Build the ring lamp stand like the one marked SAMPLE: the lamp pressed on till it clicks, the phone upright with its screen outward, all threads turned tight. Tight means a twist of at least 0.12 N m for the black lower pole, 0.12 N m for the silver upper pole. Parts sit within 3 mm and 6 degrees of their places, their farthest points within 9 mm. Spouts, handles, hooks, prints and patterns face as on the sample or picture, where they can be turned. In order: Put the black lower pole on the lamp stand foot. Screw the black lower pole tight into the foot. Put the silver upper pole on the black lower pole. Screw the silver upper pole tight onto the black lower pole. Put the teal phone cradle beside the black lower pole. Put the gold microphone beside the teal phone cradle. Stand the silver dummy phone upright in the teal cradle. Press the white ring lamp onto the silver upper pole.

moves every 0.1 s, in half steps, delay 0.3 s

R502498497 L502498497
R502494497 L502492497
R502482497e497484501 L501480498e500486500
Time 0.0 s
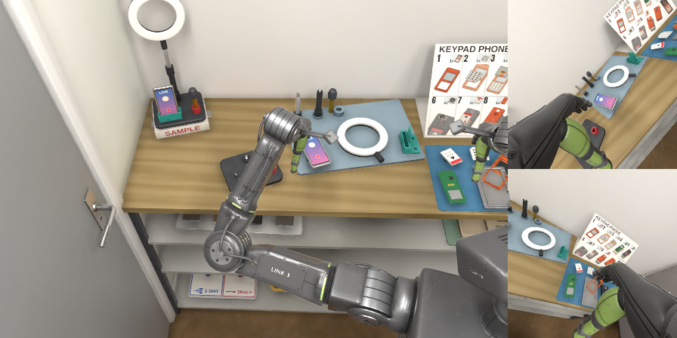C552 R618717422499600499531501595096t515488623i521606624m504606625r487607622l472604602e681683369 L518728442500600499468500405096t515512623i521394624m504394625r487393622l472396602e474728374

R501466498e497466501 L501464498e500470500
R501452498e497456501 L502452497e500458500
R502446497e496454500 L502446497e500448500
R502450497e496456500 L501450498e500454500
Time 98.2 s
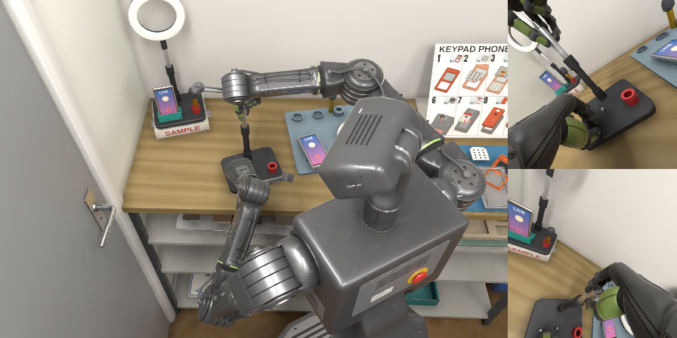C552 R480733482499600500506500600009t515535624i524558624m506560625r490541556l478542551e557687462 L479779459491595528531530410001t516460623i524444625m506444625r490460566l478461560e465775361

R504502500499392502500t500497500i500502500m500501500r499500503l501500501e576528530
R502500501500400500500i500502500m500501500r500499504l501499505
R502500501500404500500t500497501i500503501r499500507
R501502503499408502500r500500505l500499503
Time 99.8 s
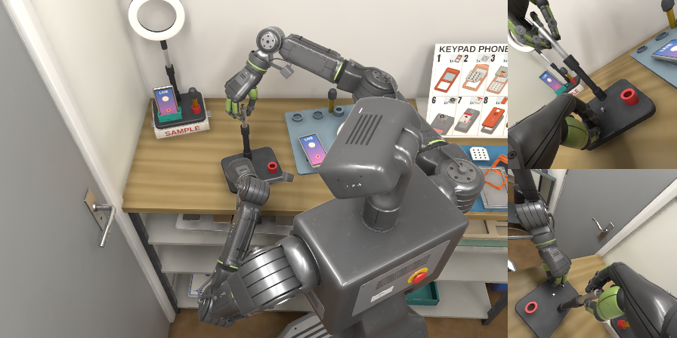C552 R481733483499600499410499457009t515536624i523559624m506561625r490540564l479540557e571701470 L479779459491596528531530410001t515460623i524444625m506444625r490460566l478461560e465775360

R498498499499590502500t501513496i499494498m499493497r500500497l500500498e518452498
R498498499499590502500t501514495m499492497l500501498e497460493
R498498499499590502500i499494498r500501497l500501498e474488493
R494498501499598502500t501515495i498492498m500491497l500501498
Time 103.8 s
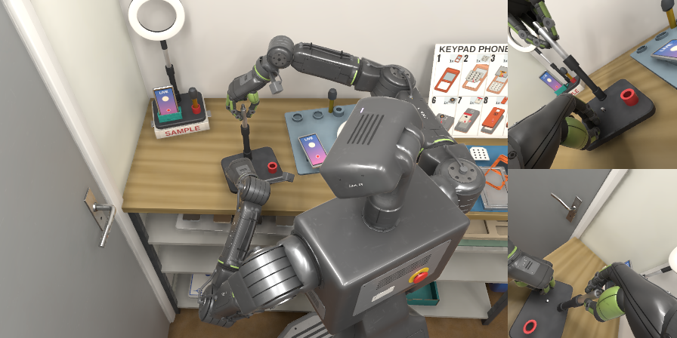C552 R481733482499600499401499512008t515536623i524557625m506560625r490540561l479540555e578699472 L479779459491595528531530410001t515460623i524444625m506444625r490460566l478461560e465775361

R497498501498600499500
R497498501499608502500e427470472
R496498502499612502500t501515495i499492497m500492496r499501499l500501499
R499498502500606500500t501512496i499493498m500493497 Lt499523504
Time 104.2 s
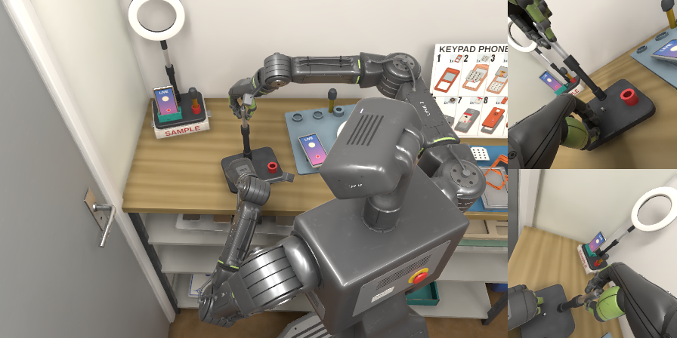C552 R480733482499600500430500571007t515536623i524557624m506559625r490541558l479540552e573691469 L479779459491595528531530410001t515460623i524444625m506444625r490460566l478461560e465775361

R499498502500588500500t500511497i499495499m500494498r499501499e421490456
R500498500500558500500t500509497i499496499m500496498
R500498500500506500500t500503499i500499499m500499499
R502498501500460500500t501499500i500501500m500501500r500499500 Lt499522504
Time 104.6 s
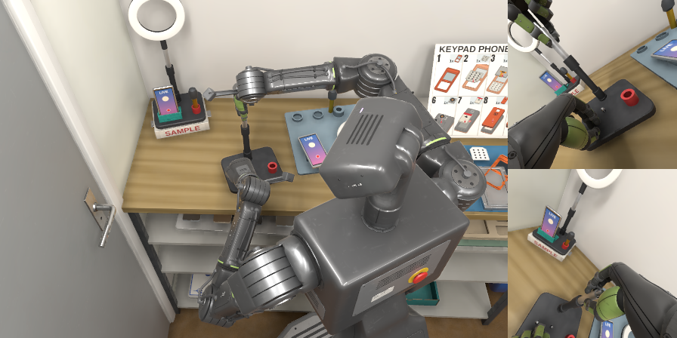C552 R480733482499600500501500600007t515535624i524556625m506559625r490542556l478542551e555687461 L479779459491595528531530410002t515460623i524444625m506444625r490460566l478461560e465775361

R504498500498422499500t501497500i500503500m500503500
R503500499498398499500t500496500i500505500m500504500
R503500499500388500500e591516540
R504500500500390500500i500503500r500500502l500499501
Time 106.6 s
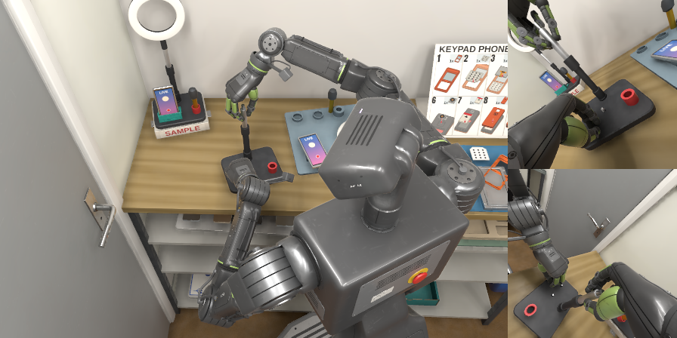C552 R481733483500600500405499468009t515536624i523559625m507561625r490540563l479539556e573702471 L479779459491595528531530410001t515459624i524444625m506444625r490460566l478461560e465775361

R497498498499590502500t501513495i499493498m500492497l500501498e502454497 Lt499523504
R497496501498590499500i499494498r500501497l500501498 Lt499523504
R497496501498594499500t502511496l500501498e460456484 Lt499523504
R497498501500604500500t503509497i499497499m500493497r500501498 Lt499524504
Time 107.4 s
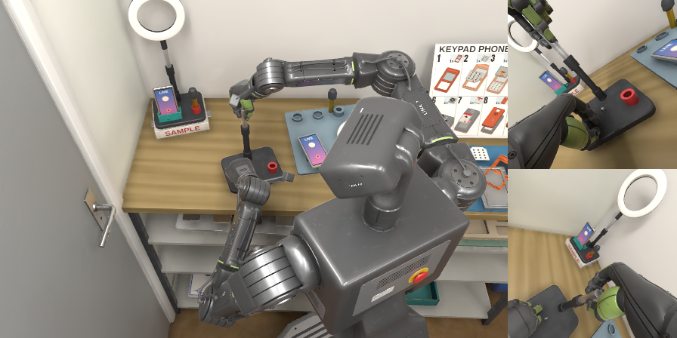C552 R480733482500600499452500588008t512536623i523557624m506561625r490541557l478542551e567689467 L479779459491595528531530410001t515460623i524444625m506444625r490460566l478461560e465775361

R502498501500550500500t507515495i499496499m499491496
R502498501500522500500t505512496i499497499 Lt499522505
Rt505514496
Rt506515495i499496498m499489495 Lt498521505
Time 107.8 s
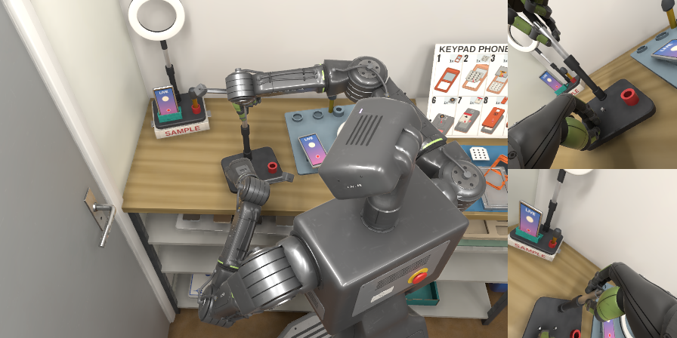C552 R479733482499600499516501599008t513536623i523556624m506561625r490543556l478542551e552688459 L479779459491595528531530410001t516460623i524444625m506444625r490460566l478461560e465775361

hold
R503500502500488500500t503507498i500498500m500494498
R503500502500466500500t499500500i500500501m501500500
R503500502498438499500t499497500i500502500m501502500e556494531 Lt498523503
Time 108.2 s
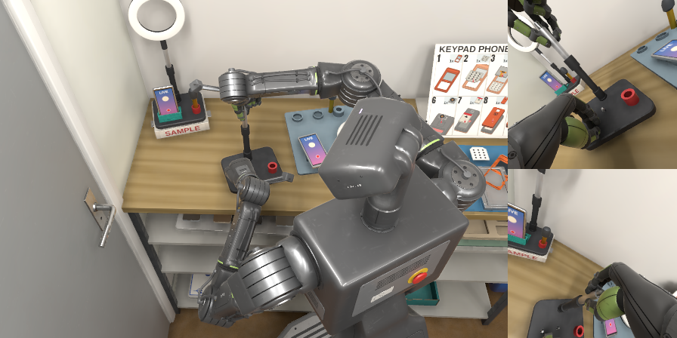C552 R479733482499600500521500598007t514537623i523556624m506561625r490543556l478542551e551688459 L479779459491595528531530410001t516459624i524444625m506444625r490460566l478461560e465775361

R503500502498412499500t499496500i500504500m500505500
R504500500500394500500 Lt498524503
R504502500500388500500m500502500e588524538
R503500499500390500500t500498500i500502500r500500501l500500501 Lt498524504
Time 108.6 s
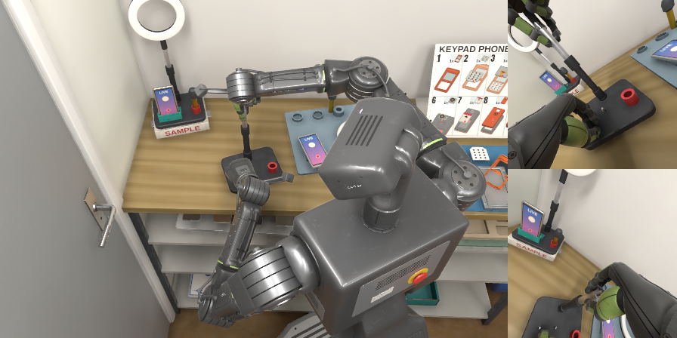C552 R479733482500600499489501599011t514534624i523558625m506563625r490543556l478542551e562687465 L479779459491595528531530410001t516459623i524444625m506444625r490460566l478461560e465775361

R503500499499398502500t501497500i500503500r500498504l500499502
R500500500499404502500
R499500502499408502500r500499504l501498503
R499500502499410502500t501500501i500502501m500499500r500499504l501498507
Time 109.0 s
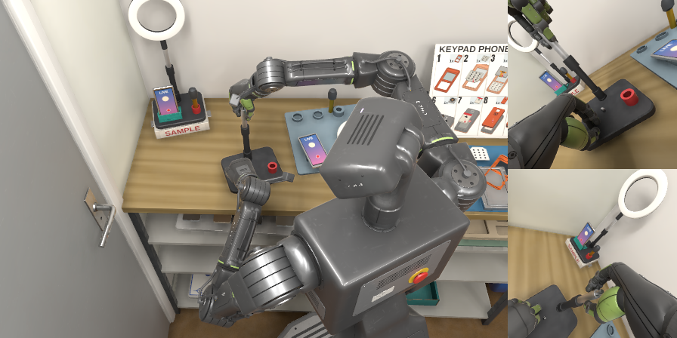C552 R480733482500600500421500561017t513532624i523561625m506566625r490543556l478542552e577693471 L479779459491595528531530410001t515460623i524444625m506444625r490460566l478461560e465775361

R501500503500410500500t501504501i500498501m500495500r500499506
R501500503502408501500 Lt499523504
R499500502502412501500t500505500i500495500m500495500 Lt499523505
R500500500500424500500t500506500i500494500m500495500 Lt499522505
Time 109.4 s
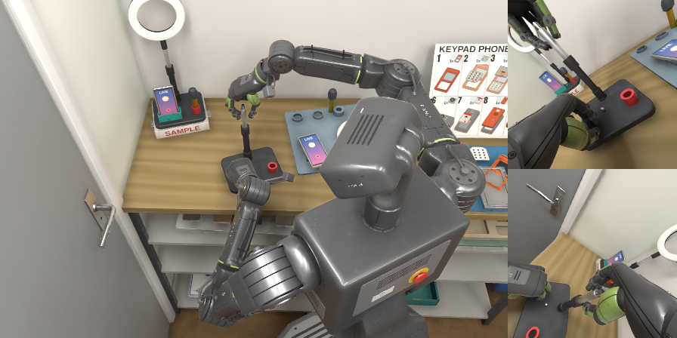C552 R481733482500600498400500498020t515529624i523564625m506565625r490540562l479539557e575701471 L479779459491595528531530410001t515460623i524444625m506444625r490460566l478461560e465775361

R500500500501450498500t500505500i500494500m500499500
R500500500503498499500t500500499m500501500e500494500 Lt500522504
R500500500502542501500t500507497i500497498m500497498l500500499e552496522
R503500502500572500500t501514495i499496498m500494498r500500497l500500497
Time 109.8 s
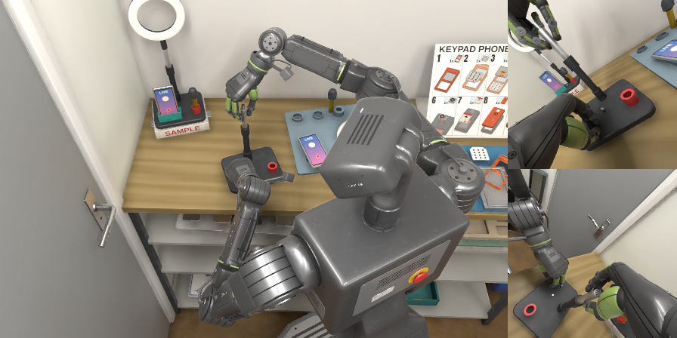C552 R480733483499600498418498443010t515534625i524559626m506560626r490540566l479539560e562702466 L479779459491595528531530410001t515460624i524444625m506444625r490460566l478461560e465775361

R502500501499586502500t502518494i499495497m500492497l501500497e576476523 Lt499524504
R498500499499590502500t503514496i499495498m499493497 Lt499523504
R498498499499590502500t505513496r500500497l501501497 Lt499524504
R498498499499590502500m499491496
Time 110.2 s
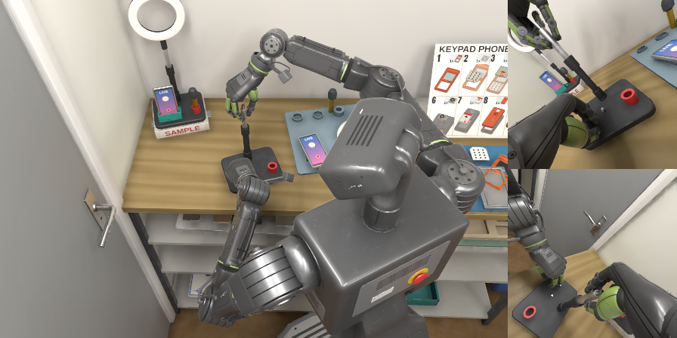C552 R481733483500600499403500474008t513536624i524557625m507560625r490540564l478539558e575699471 L479779459491595528531530410001t515460624i524444625m506444625r490460566l478461560e465775361

R497498501499590502500t509513496r500500497e494470494
R496498502500592500500t509512497m500490496r500501497l500500498e472492492
R496498502500600500500t510514496m500488495l500500498 Lt499525503
R497498505500608500500t508515494m499487494r500501497l500501498
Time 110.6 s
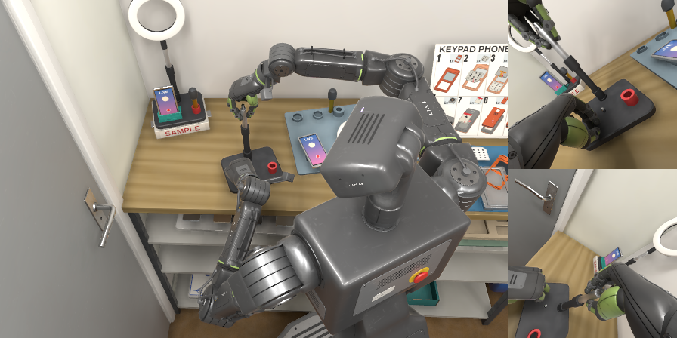C552 R480733482499600499408499538006t510537623i524555624m506561626r490540561l479540555e579692471 L479779459491595528531530410001t515460624i524444625m506444625r490460566l478461560e465775360

R498498506500612500500t504514495i499500500m499486494l500501498e416474465 Lt498526503
R501498506500612500500t500513495r500501498
R504498505500596500500t498512495i499499499m499486493l500501499
R506498502498572499500t497509497i500497499m499489495 Lt497525505
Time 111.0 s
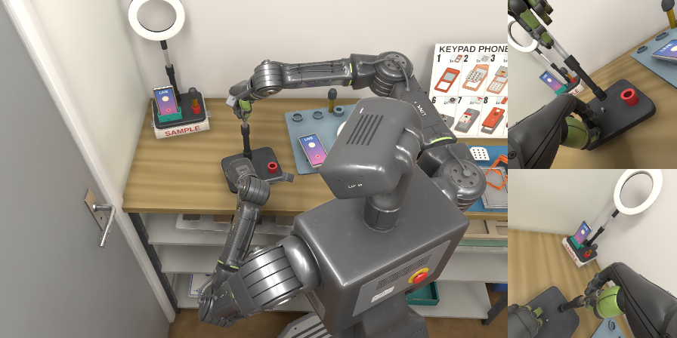C552 R479733482499600500457500590002t519540623i523552623m507562626r490541558l479540553e565689466 L479779459491595528531530410002t516460623i524444625m506444625r490460566l478461560e465775361

R507498500498524499500t499504498i500499499m499495498
R507498500498474499500t501500500i500501501m500501500r500499501l500499501e523492512 Lt497523505
R508500498498432499500t501498500i500504501m500503500
R508500498498404499500t500496500i500506501m500505500 Lt497523504
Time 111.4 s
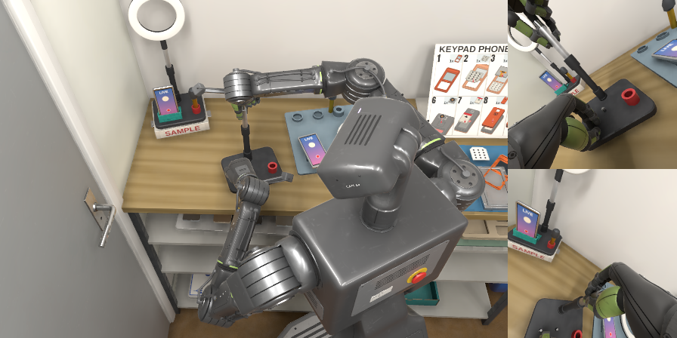C552 R479733483499600500517500599002t519540623i523553623m507561626r490542556l478541551e553689460 L479779459491595529531530410002t516461623i524444625m506444625r490460566l478461560e465775361

R506502499498390499500t496492501i501509501m500505500r500500503l500500502 Lt497523504
R504502500500386500500t494490501i501510501m500502500r500500504l500500503e587522535 Lt497524504
R503500499499390502500t493490501i501509501r500499504l501499503
R501498498499398502500t497496500i500504500r500500505l501498503e551520516
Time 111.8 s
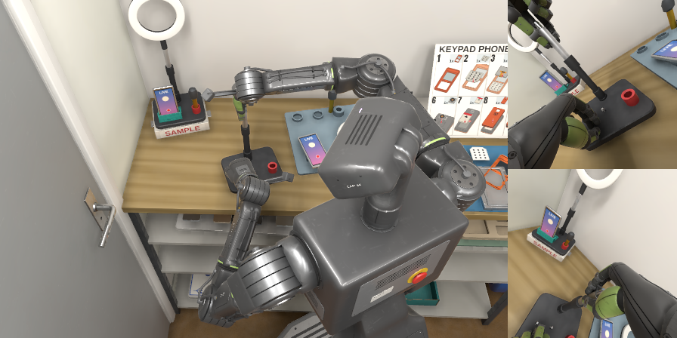C552 R480733482500600500465500594010t521536623i523557624m507565626r490540557l478540552e568690468 L479779459491595529531530410001t515460623i524444625m506444625r490460566l478461560e465775361

R500500500499404502500i500500501r500500504l501498503 Lt499525504
R499500502499408502500i500499500
R499500502499410502500t500505500i500496500m500494499r500500502l500500503
R499500502500410500500i500494499l500501502
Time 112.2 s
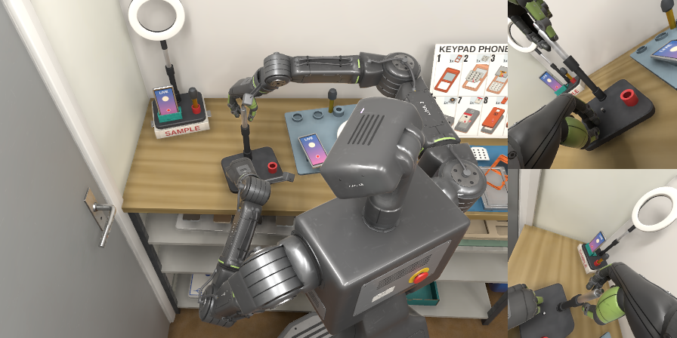C552 R481733482500600500409500542024t515527624i524567625m507566626r490540563l479539556e579694471 L480779459491595528531530410001t514460623i524444625m506444625r490460566l478461560e465775361

R499500502500408500500i500495500m500494500 Lt499526503
R499500502500414500500t500504500i500495500m499500500e423520476
R499500502500428500500t500504500i500496500
Rt500504500i500495500
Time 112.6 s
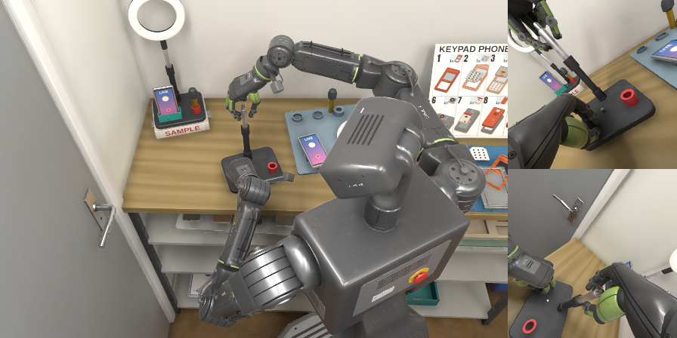C552 R481733483500600499403499477015t515531624i524562625m507561625r490540566l479539559e571701470 L480779459491595528531530410001t515460623i524444625m506444625r490460566l478461560e465775361

R500498500502512501500t500499500i500499500m501500500
R503500499502554501500t500506498i499498499m500497499l500500499 Lt498524505
R503500499500578500500t501513496i499496498m500494498r500500497l500500497 Lt498524505
R501498498500590500500t502515495i499494497m499493497l501500497e565486521 Lt498523505
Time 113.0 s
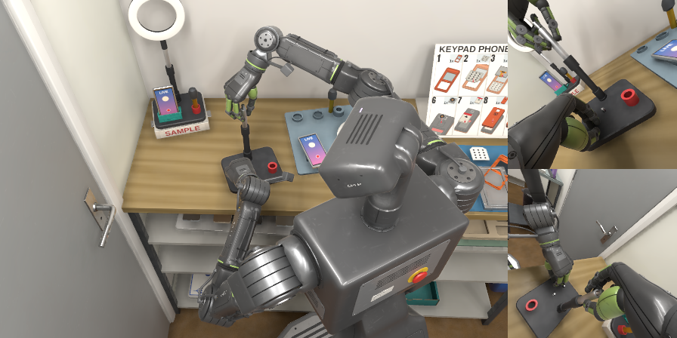C552 R480733483499600499419499442012t515533625i524558626m506562625r490540566l479539560e563703467 L479779459491595528531530410002t516461622i524444625m506444625r490460566l478461560e465775361

R498498499499592502500t503514495i499493497m500493497r500500497 Lt499523504
R497498498499590502500m500492497r500500497l501501498
R496496500499588502500t506513496r500500497l501501498e513452499
R497496501499590502500t508514495m499490496l500500498
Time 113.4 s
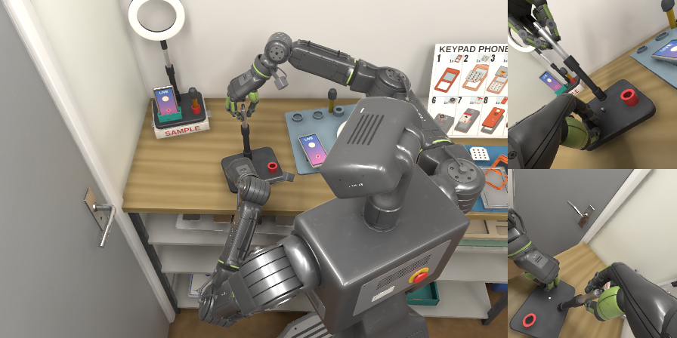C552 R481733482500600500400500496007t513536624i524557625m506560625r490540563l479539557e577701472 L480779459491595528531530410001t515460623i524444625m506444625r490460566l478461560e465775361

R497496501500594500500t510510497i499498500m499492497r500500497l500500498
R496496502500602500500t510512496m499490496l500500498e446462480
R497496505500610500500t509514496i499499500m499488495r500501497l500501498
R498498506500614500500t504514495i499498499m499487494l500501498e413474461
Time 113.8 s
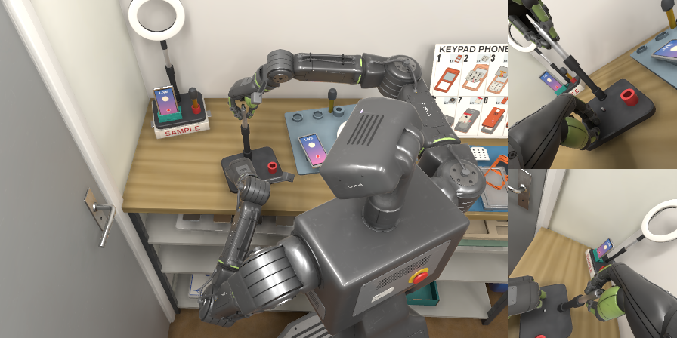C552 R480734482499600499418500557006t511537623i524554624m506562625r490540560l479540555e576693471 L479779459491595528531530410001t515460623i524444625m506444625r490460566l478461560e465775361

R501498506500608500500t500513495
R503498502500588500500t498512496m500486494r499501499l500501499
R504498500500562500500t497512496l500501499
R506498502498532499500t498511496i499496499m499487494r499501499 Lt498523504
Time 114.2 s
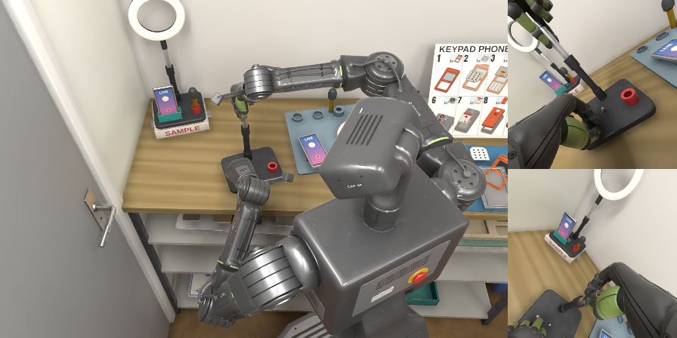C552 R479733482499600500483500599002t519540623i523552623m506561625r491541557l479541552e559687463 L479779459491595528531530410001t516460623i524444625m506444625r490460566l478461560e465775361

R506500499498512499500t498513495m498486493r500502499 Lt497523504
R506500499 Lt497522504
hold
R506500499498496499500t499509497i500498500m499490496
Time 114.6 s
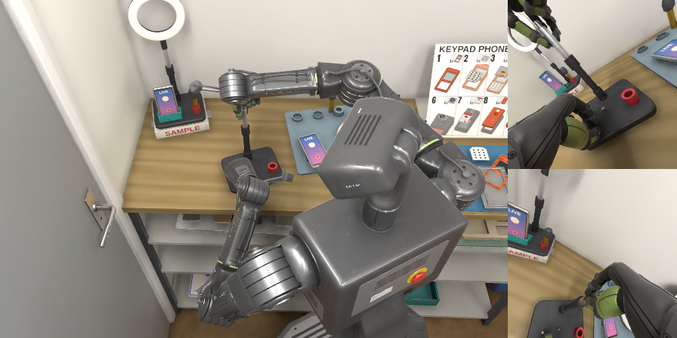C552 R479733483499600500522500598002t518539623i522551623m507561626r490542556l478542551e551688459 L479779459491595528531530410001t516460623i524444625m506444625r490460566l478461560e465775361

R506500499498490499500t500503499i500499500m500497499r500499500
R506500499497486501500t500499500i500501500m500501500
R506504499497486505500t500497500i500504500m500504500 Lt497521504
R507506500497486508500t499494500i500507500m500505500l500500501
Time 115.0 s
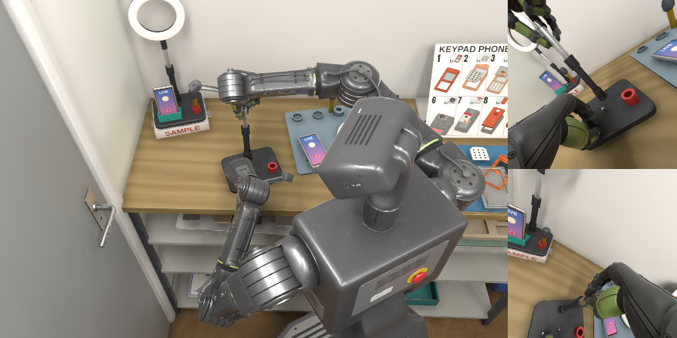C552 R479733483499600501521499598003t518539624i522551624m506561626r490543556l478542551e552688459 L479779459491595528531530410001t516460623i524444625m506444625r490460566l478461560e465775361

R506510502496484514500t497481500i501519500m500516499r500499502l500499501e540504523
R506514502494478520500t496481500i501523500m500510499r500499506l501498505e554508530
R507516500495476523500t497487501i500519501r500499505l500499503
R506518502495474526500t499496500i500507501l501499506
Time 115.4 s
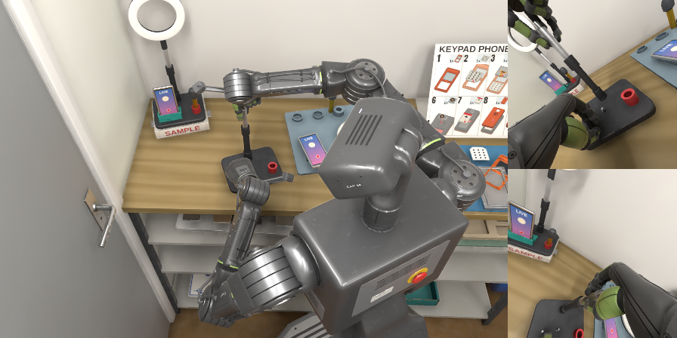C552 R479734483495600500511501599012t518534624i523556624m506566626r490542556l478542551e557688462 L479779459491595528531530410001t515460623i524444625m506444625r490460566l478461560e465775361

R503520502495474526500i500500501r500500502l500499504
R504520500495474526500t500501500r500500502 Lt499521505
R504520500496474524500r500500502l500500502 Lt499520505
R503524502496474524500i500501500m500501500r500500504
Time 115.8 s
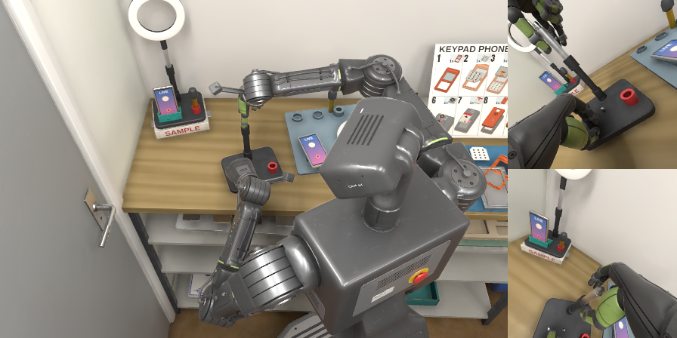C552 R480737483478597495493504600042t515519624i523576625m506575625r490541561l478540556e570693469 L480779459491595528531530410001t515460623i524444625m506444625r490460566l478461560e465775361

R503528502496474524500t500506499i500499500m500498500r500500502 Lt500521504
R502530504498476522500t500501500i500501500m500500501r500500502l501500501 Lt500522504
R502526504497480519500t500507499i500497500m500497500r499500500l501500500
R502522504497482515500t500498500i500501500m501500500r500500501 Lt499523503
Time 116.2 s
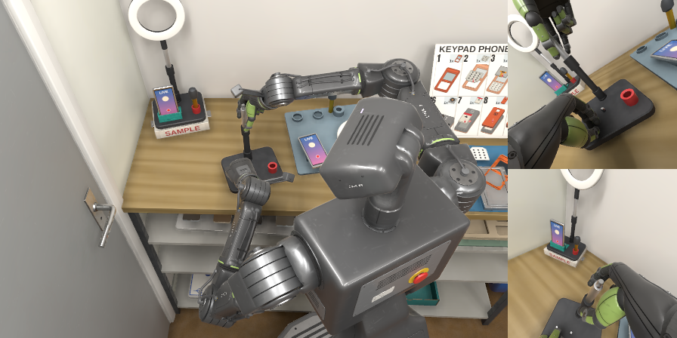C552 R480742483463592487474503596041t515519624i523575625m506575625r490541565l478540559e583702473 L480779459491595528531530410000t515458624i524444625m506444625r490460566l478461560e465775361

R502516504498488511500t500506499i500497500m500496499r500500499l500500499 Lt499524503
R502510501498494506500t500498500i500501500m500499500r500500501l500499500
R500504500t500505500i500497500m500497500r500500499l500500499 Lt499524504
Rt500496501i500499500m500501500r500500501l500500501
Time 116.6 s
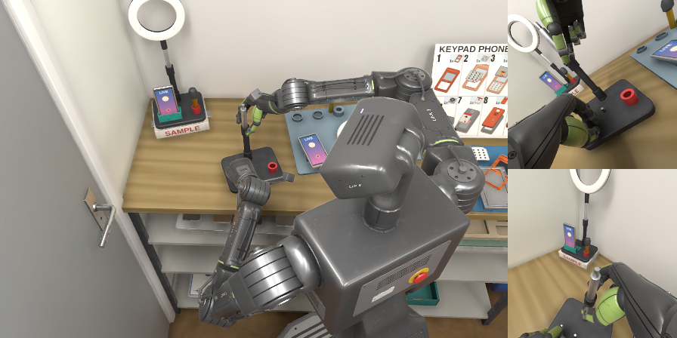C552 R480747483454586479460501592036t515523624i523574625m507573625r490540566l479540559e590708474 L480779459491595528531530410000t515459623i524444625m506444625r490460566l478461560e465775361

R497500501500500500500m500501500 Lt499524504
Lt499525505
Lt499524505
R501496498
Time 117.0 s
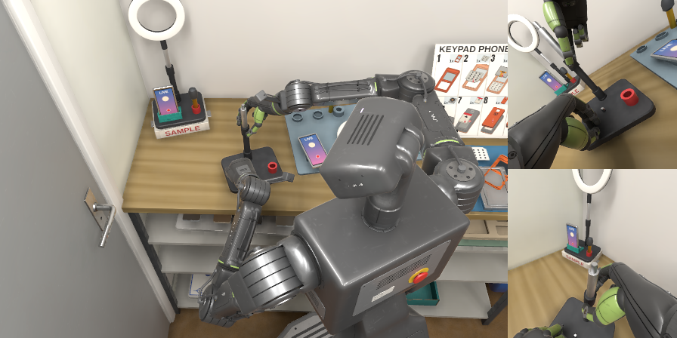C552 R481748483453585478458500591033t515524624i523572625m506571625r490540566l479539559e591709474 L479779459491595528531530410001t515460623i524444625m506444625r490460566l478461560e465775361

R501494498t500505500i500496500m500496500
hold
Rm500496500
Rt500504500i500496500m500496500
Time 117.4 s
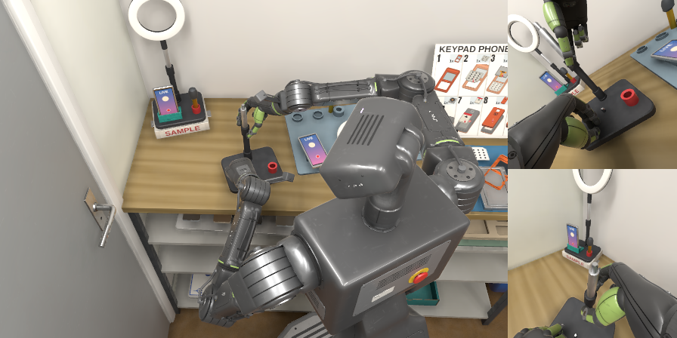C552 R481747483453585478458500591035t515522624i523571625m506572625r490540566l479539560e591709474 L480779459491595528531530410001t515460624i524444625m506444625r490460566l478461560e465775361

Rt500504500m500496500 Lt500525504
Rt500504500i500496500m500496500
Rt499504500i500496500m500501500
Rt499499500i500496500m500501500
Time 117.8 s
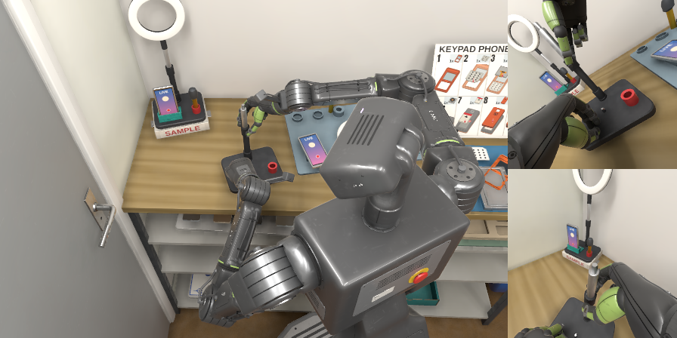C552 R481747483453585478458500591024t516528624i523566625m506567625r490540566l479539560e591709474 L479779459491595528531530410001t515460624i524444625m506444625r490460566l478461560e465775361

Rt500507498i500498499m500496498r500500499l500500499 Lt499526503
Rt502517495i499494498m500491497r500500497l500500497
R498500499500502500500t502516495l501500497
R498498499500508500500t502518495i499493498m499492498r500500497e500494500 Lt499526504
R499498497500516500500t502519494i499492498m499491497r500500497l501501497e493492500
R499498497500526500500t502519493i499491497m499490496
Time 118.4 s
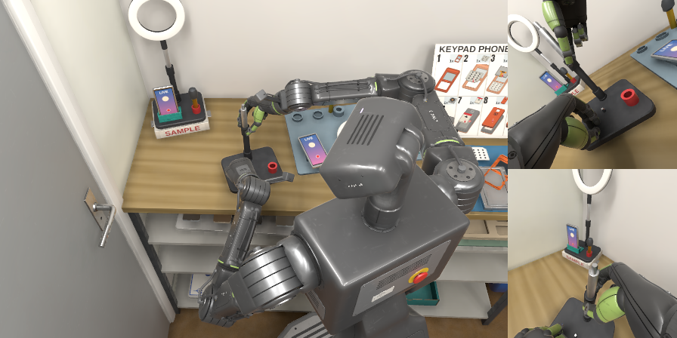C552 R481747483453585478458500591020t515530624i524564625m507565625r490540564l478539558e591709474 L479779459491595528531530410002t515460623i524444625m506444625r490460566l478461560e465775361

R500498496500534500500t503521493i498490497m500488496r500500497
R499498497500538500500t505523492i498488497m500486495r500500497l500500498 Lt499525505
R499498497500540500500t507525491i498487496m499484494l500500498 Lt499524505
R500498496500538500500t508526490m498483493r500501497l500500498
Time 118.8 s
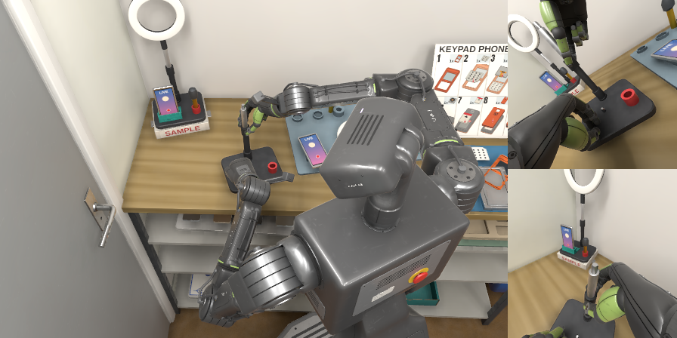C552 R481747483450585485472500596019t513532624i524564625m506566625r490540561l479540555e588708473 L479779459491595528531530410002t515460622i524444625m506444625r490460566l478461560e465775361

R500498496500538500500l500501498e459498493 Lt499524504
R500500496500538500500t511524491m499482492
R500500496500540500500
R502500497500540500500t514523491i497487495m499481491r499501499l500501499e451498487
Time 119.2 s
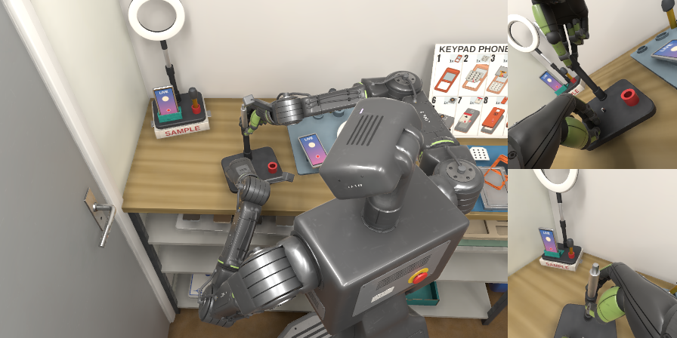C552 R480747482448585499499500600017t510533623i525563625m506567626r490541558l479540553e580709472 L479779459491595528531530410001t516460623i524444625m506444625r490460566l478461560e465775361

R502498497500538500500t516522492m498479491
R504498498500532500500
R504500498500524500500t519521492m499478490r500501499
Rt521521493 Lt498524504
